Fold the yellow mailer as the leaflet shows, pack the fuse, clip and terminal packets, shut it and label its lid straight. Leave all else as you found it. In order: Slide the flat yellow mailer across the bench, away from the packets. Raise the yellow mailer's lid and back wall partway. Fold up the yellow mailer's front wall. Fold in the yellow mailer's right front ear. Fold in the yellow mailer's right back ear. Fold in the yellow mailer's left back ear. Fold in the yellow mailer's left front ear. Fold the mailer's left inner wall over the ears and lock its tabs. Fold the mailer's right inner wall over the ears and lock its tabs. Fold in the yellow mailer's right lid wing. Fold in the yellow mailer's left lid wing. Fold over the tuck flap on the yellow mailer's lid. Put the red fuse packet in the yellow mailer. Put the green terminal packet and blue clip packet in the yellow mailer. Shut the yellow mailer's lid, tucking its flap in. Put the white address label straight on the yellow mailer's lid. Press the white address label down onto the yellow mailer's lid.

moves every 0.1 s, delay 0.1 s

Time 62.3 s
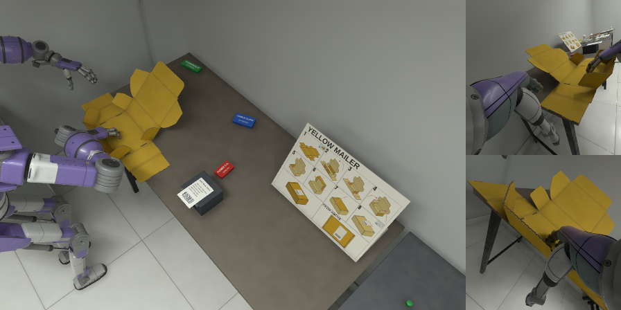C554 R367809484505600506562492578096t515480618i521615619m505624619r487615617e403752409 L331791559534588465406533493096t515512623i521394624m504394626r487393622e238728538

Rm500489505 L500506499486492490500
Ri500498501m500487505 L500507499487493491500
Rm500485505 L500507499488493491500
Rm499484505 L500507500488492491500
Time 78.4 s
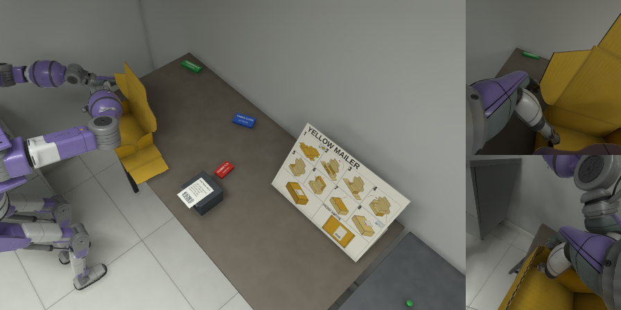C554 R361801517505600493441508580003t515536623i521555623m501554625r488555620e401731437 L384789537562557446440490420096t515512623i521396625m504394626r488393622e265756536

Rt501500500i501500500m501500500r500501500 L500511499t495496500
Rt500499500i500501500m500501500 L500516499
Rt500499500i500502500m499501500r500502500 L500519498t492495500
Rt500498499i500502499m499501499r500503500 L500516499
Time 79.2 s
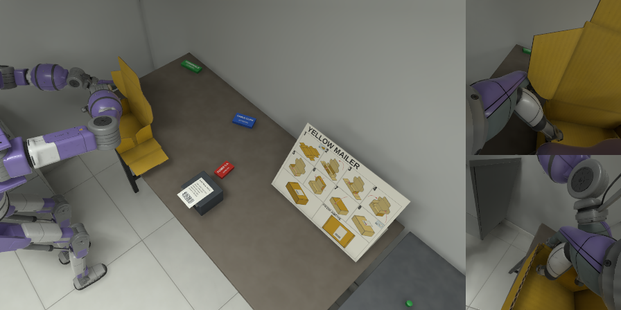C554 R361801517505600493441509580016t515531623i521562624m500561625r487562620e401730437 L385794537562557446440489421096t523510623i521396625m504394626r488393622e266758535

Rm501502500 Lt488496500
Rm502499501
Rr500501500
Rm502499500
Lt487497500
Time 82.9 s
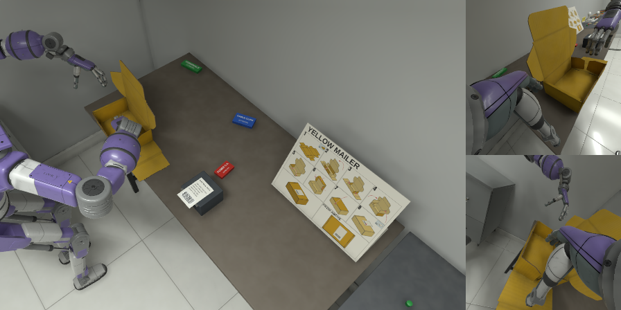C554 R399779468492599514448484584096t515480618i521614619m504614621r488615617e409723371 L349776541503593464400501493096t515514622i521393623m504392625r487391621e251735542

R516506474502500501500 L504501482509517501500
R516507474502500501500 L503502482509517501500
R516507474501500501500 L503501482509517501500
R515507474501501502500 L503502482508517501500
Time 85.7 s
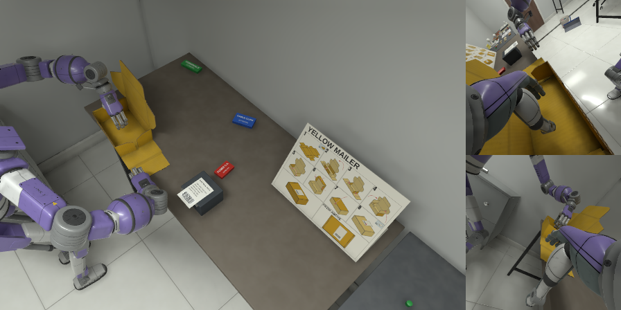C554 R418801424480593531449463578096t515480618i521614619m504614621r488615617e398726350 L381792503495600506441493580059t515492625i521417626m504418626r488417622e299748536

R502506497 L500514501t500498500i500503500
R502507497501499500500 L499513501t500497500
R502507497 L498512503t501491499i500506499m500503499
R501506497501500501500 L497511504t500499500i501500500m499500500
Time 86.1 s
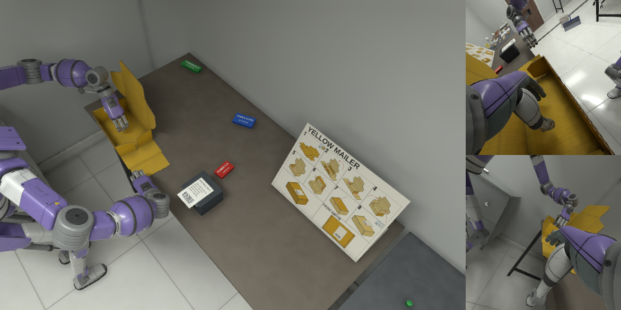C554 R418803423479592532449462577096t515480618i521614619m504614621r488615617e398728351 L380798504495600506441493580051t515487625i521421626m504421626r488420622e299750535

R502506497501500501500 L497510505t500500499i500499500m500499500
R502507497e503501504 L497510505t500503500
R502507497501499500500 L497510505t500501500i500499500
R502506497 L498510503
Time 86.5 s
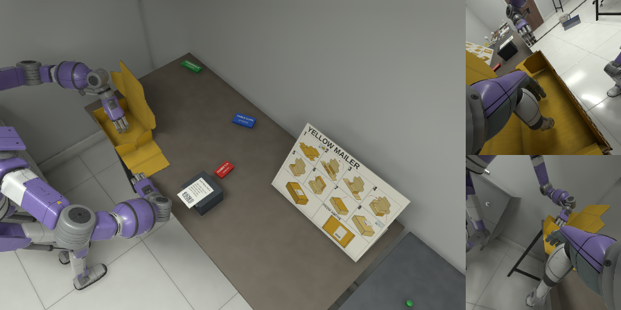C554 R419806421478592533449460576096t515480618i521614619m504614621r488615617e399729353 L379802506495600506441493580050t515486624i521421625m504421625r488420622e297752534

R501506496501500501500 L499508502
R502507496 L499507500
R502507497501499501500 L500507500
R502506498 L500508500e500499500
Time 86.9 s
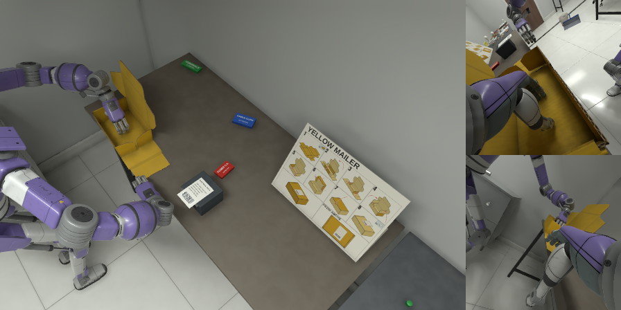C554 R420809420477591534449459576096t515480618i521614619m504614621r488615617e399731354 L379805507496600505441493580050t515486624i521421625m504421625r488420622e296753534

R502506498 L499510500
R501505498 L499510501
Li500497501m499498501
Lm499497501
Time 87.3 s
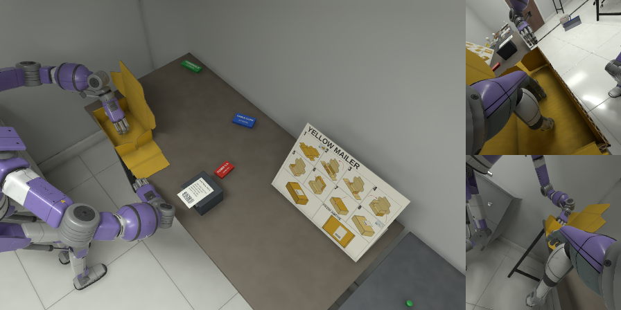C554 R420811419476591535449458575096t515480618i521614619m504614621r488615617e400732356 L379805506497600504441495580048t515486624i521423625m505423625r488420622e296753534

Li499496501
Li499495501m499496501
hold
R501506501e498509501 Li499494501
R501518502501500501500e497519506 Lm500496501
R500529502e497526511 Li500494501m500496501
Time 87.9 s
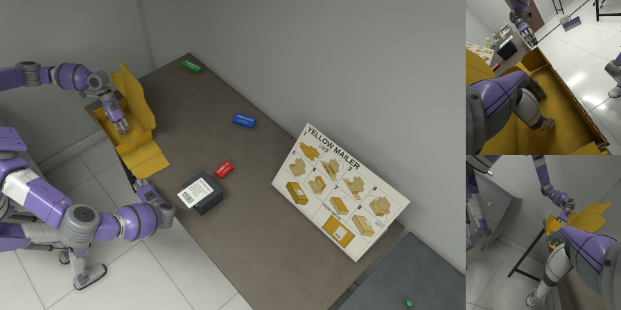C554 R420812419476591535449458575096t515480618i521614619m504614621r488615617e400734356 L379805506497600504441495581049t515486624i521423625m504422625r488420622e296753534

R500531503501500501500e497528513 Lm500496501
R497524506e495523509 Li500493501
R493512512e495513502 Lm500495501
R490505516e495506498 Li499492501
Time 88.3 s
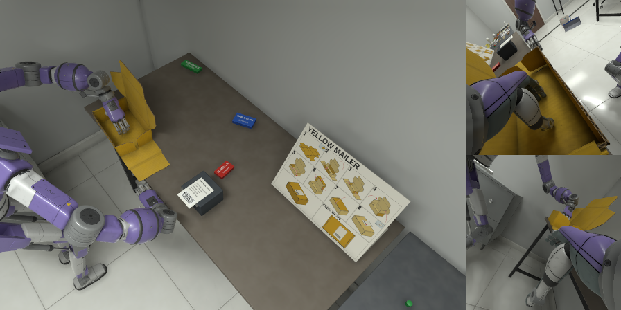C554 R419823421475590536449456574096t515480618i521614619m504614621r488615617e398745360 L379805506497600504441495581049t515486624i521422625m504421625r488420622e296753534

R489502517e496504497
R491491514e495499492 Lm500496502
R496472509e496488485 Li499492501
R502457511e500478485
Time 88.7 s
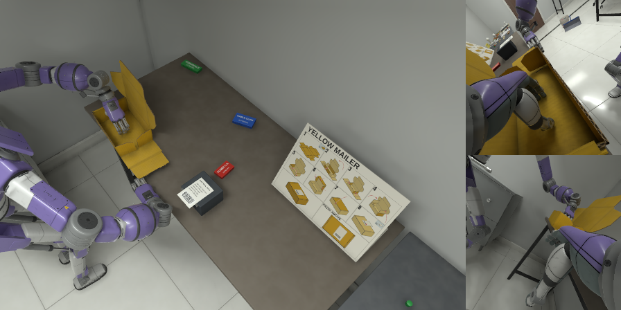C554 R415821427475590536449456574096t515480618i521614619m505615620r488614617e396747359 L379805506497600504441495581050t515486624i521422625m504420625r488420622e296753534

R505451519498501499500r500501500 Li499491501
R505454527497501498500m498500500
R504458532497500498500r500501500 Lm501498501
R503464535496500498500 Li501493500
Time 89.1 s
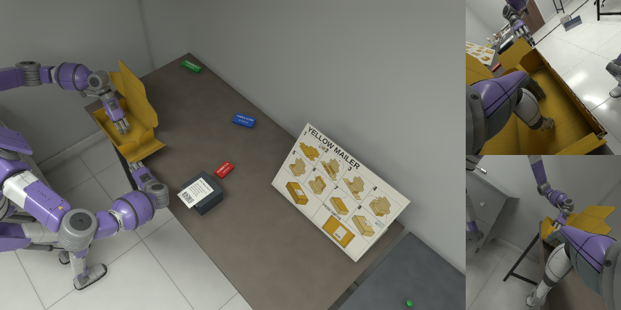C554 R416802435478591534448460575096t515480618i521614619m506614621r488615617e397738354 L379805507498600504440495580052t515486624i519420626m503419626r488420622e296753534

R501470536495501498500m497501500
R499477529496501498500m498501500 Li502494500m501500501
R499487516 Li502494500m501500501
R500496506m499502500 Lm501501500
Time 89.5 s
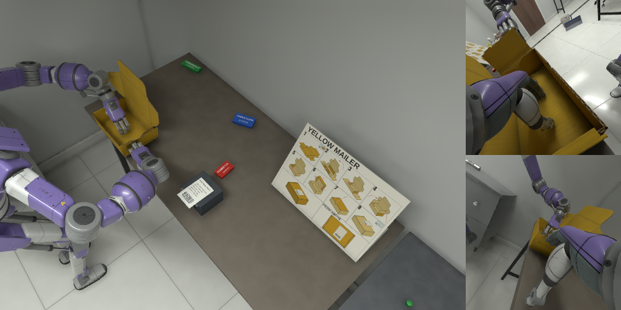C554 R416791448481594529447466578096t515480618i521614619m503613621r488615617e401736359 L380805507498600504440496580052t515486624i520419626m504418626r488420622e296753534

R501499502 Li502496500
Rm501502499 Lm501501500
Li502497500
Li502498500m500502500
R502497507499498500500t500504503i500495503m501494504r500494504 Lm500502501
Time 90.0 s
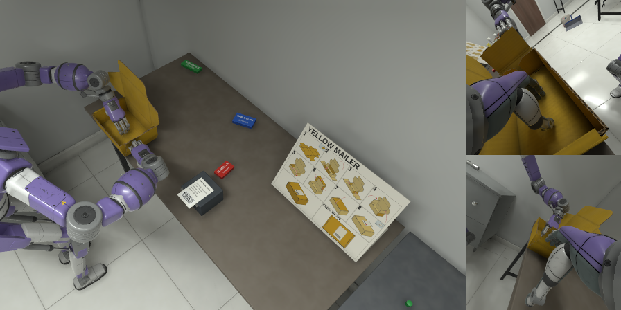C554 R416790449481594529448465578096t515480618i521614619m503614621r488615617e401736359 L380805507498600504440496580053t515486624i521418625m504419625r488420622e296753534

R505490519498495499500t500510505i500490505m501488504r500488505 Li502499501
R504487528497494498500t500512506i500489506m501488504r500487504 Lm500502501
R498489530497495497500t500512504i500489504m500489501r500487501e511500526 Li501500501
R491492530496497497500t500510502i500491502m500489500r500489500 Li501501501
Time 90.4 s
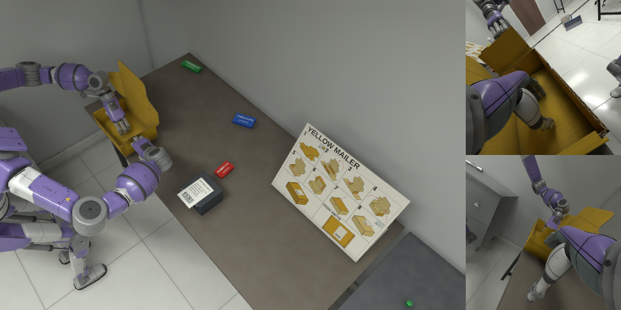C554 R417787455480595525443468576096t515487623i521606624m504603625r488605622e404738366 L380805506498600504440496580052t515486624i522418625m504420625r488420622e296753534

R485494528496499497500t500510501i500490501m500488500r500488500 Li501502500
R481496527496500497500t500510500i500489500m500495500r500495500
R481497525496500496500i500491499m500495500r500495500 Li501503500
R483498523495499496500i500498499r500496500 L496510501502501502500i500503500
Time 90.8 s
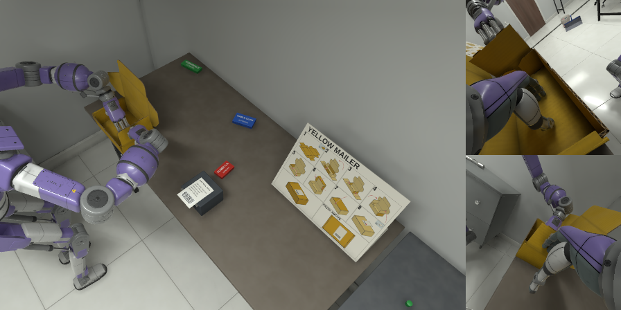C554 R412784467484597519440475576076t515500626i521593626m504589625r488591622e407738375 L380805506498600504440496580051t515486624i522418625m504422625r488420622e296753534

R484500523495498495500t500503498i500498500
R486503522494498495500t500501500i500496500m499500500 Lm500498501
R485506522494498495500t501515500i499492500m500497500e505498523 Li500501501m500496501
R487509519494499495500t500501500i500506500m500502500e504498521
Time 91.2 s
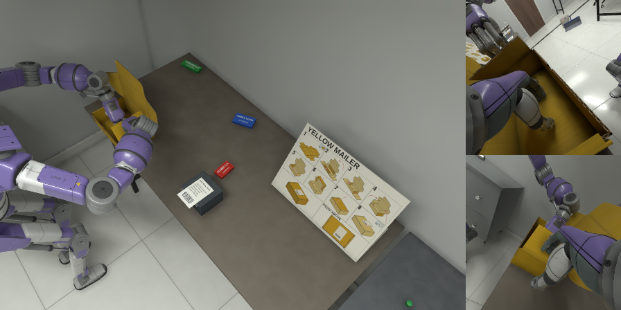C554 R405784475490599511437485576063t515505624i521582625m504585625r488588622e409738383 L379805506498600504441496581049t515486624i522421625m504424625r488420622e296753534

R488512516495499496500i500509500m500505501e502501519 Li499501501m500495501
R492511511497500497500i500513500m500506501 Lm500495501
R497507505i500509500 Lm500495500
R500503501499500500500i500501500m500502500
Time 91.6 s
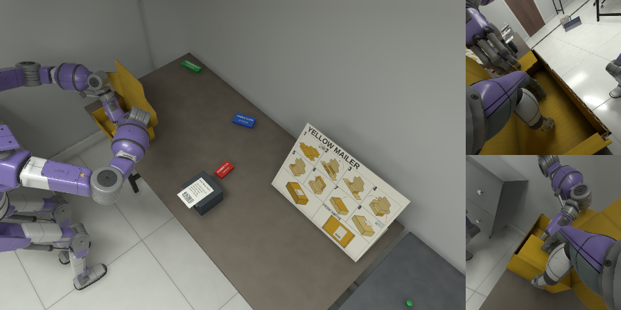C554 R400787482496600505435494576064t515507624i521587625m504586625r488588622e410738391 L379805506498600504441496581050t515486624i521421625m504422625r488420622e296753534

Ri500497500
hold
hold
R498513505498500498500t500505500i500495500m500495500r500495500
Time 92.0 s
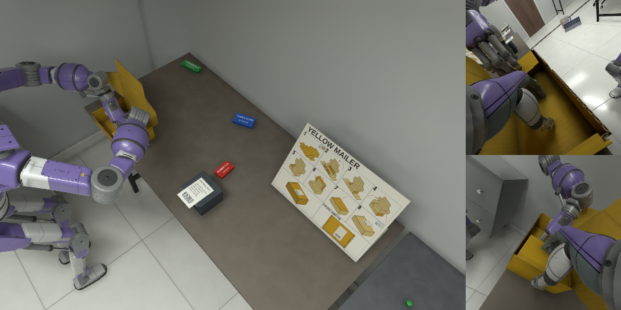C554 R400788482496600504435494576066t515506624i521588625m504587625r488588622e410738391 L379805506498600503441496581051t515486624i521421625m504419625r488420622e296753534

R497524509496500496500i500495500 Lm500499501
R497527508495500496500i500495500m500495500r500495500 Lm500500501
R499524504496500497500t500504500i500495500m500496501r500495500
R500524501497500497500t500504500i500495500m500500501r500495500
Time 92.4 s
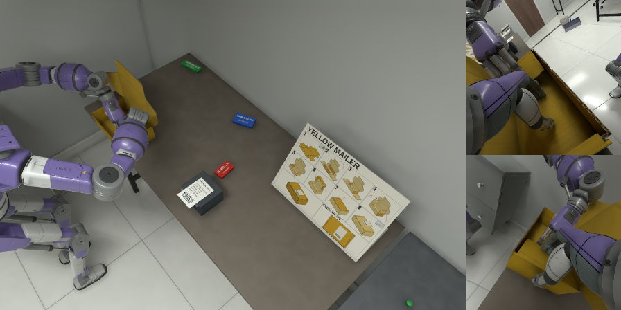C554 R399795484500600500435500576057t515511624i521583625m504582625r488583622e410740395 L379805506498600503441496581051t515486624i521421625m504419625r488420622e296753534

R501522501498500498500t500504500i500495500r500495500 Lm500501500
R501514500498500499500t500504500i500501500m500502500r500495500
R501507498t500504500r500495500 Li500499500
R501503498t500504500i500502500r500495500 Lm499501500r500499500
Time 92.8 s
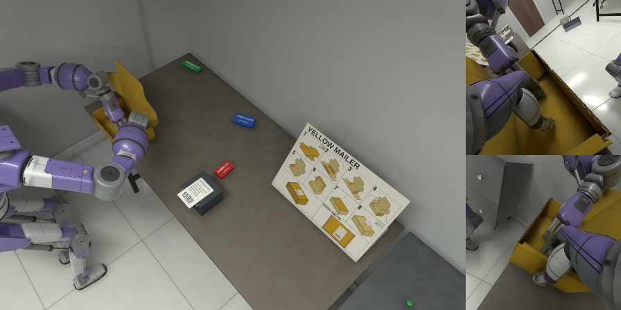C554 R400803484502600497435504576050t515515624i521579625m504581626r488577622e409743397 L379805506498600503441496581051t515486624i521421625m505420625r487421622e296753534

R502502497t500504500r499500500
R503501497t500504500r500501500 Li501500501m499501501r500499500
R503501497t500504500
R503500498500500500500t500504500 Lm499501501
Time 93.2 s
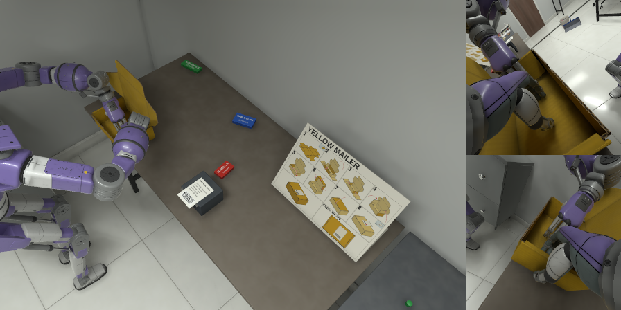C554 R400803483503600497435504576047t515520624i521581625m504583625r487577622e409743397 L379805506498600503441496581050t515486624i521421625m504420625r487420622e296753534

R503500498501500501500t500504500r500499500
R504500498502500502500t500504500r500499500
R504500498503500502500t500504500
R504499498504500503500t500503500r500499500 Li501499500
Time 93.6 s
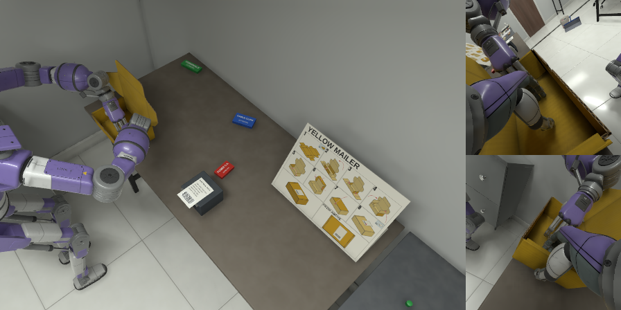C554 R401803482501600498435502576043t515524624i521582625m504583625r487579622e408743395 L379805506498600503441496581050t515486624i521421626m504421625r487420622e296753534

R504499498504500504500t500503500
R504499498504500504500t500503500
R504500499504501503500t500503500i500499500r500499499
R503500499503501503500t500503500
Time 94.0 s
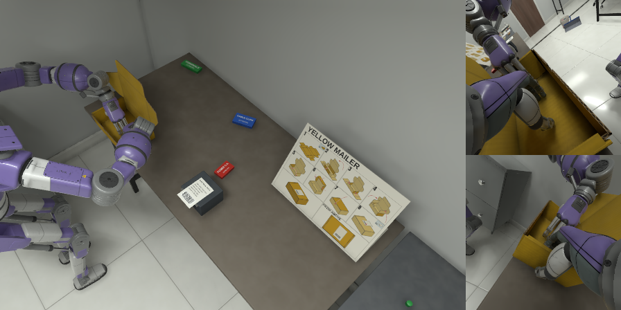C554 R402802481496600504435495575039t515528624i521582625m504583625r487580622e408745393 L379805506498600504441496581050t515486624i521421625m504421625r487420622e296753534

R502499500503500502500t500503500i500499500e501499497
R502499500503500502500i500499500r500499500e501498497
R502500500503500502500t500502500 Li500498501m500499501
R502500499502500503500t499503500
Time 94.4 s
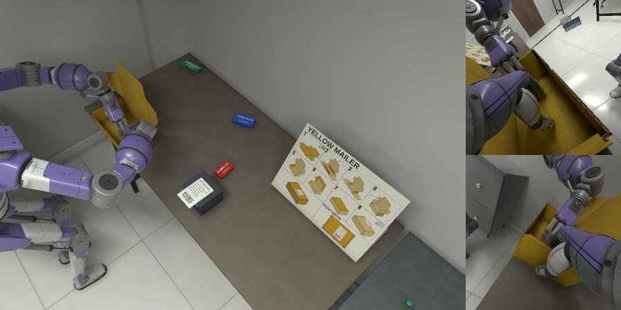C554 R403802481493599509435489575036t516531625i521582625m504583625r487580621e408745391 L379805506498600504441496581050t515486624i521421625m504421625r487420622e296753534

R502500499502500503500i500499500
R502500500502500502500t501509496i500493499m500496499 Lm500499500
R502500500503500502500t503521491i499485498m500492499r501496499
R502499500503500502500t504530485i499479497m500489498r501494499
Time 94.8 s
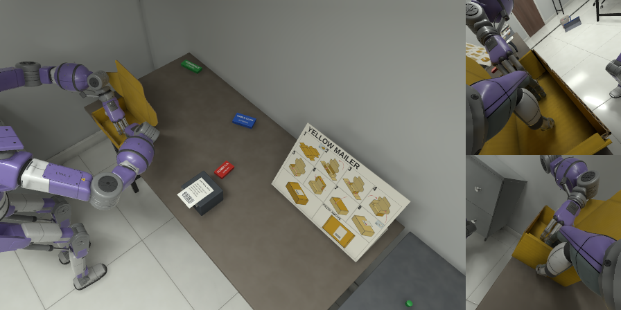C554 R403802481490599512435485575035t515532625i521582625m504583625r487581622e407746390 L379805506498600504441496581050t515486624i521421626m504421625r487420622e296753534

R501499500502500502500
R499497501502500503500t503527488i500485497m500493499r500496500
R499497502503500503500r500496500
R499497502503500502500i500484496
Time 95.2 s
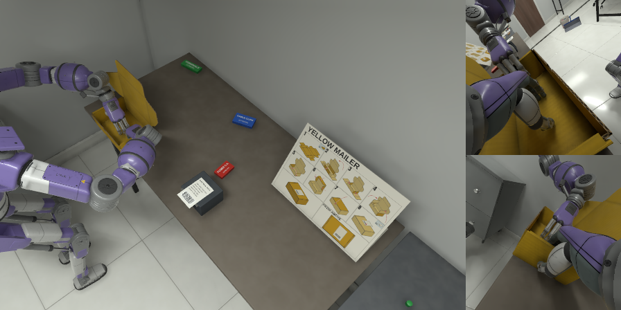C554 R404802480487598515436480574019t516539622i521573625m504575624r488575621e407747389 L379805506498600503441496581050t515486624i521421626m504420625r487420622e296753534

R499497502503500502500t503527487i500484496m500493498r500496500
R499497502
Li500498500
Rr500495499
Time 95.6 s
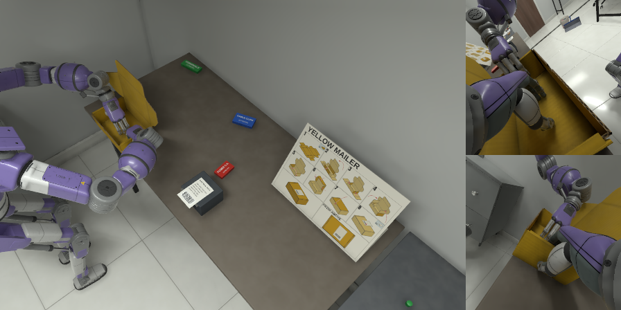C554 R404802480484597518437476574018t516540622i521573625m504574625r488574621e406748388 L379805506498600503441496581050t515486624i521421626m504420625r487420622e296753534

hold
Lm500500501
R499497502502500501500 Li500498501
R499497502503500502500
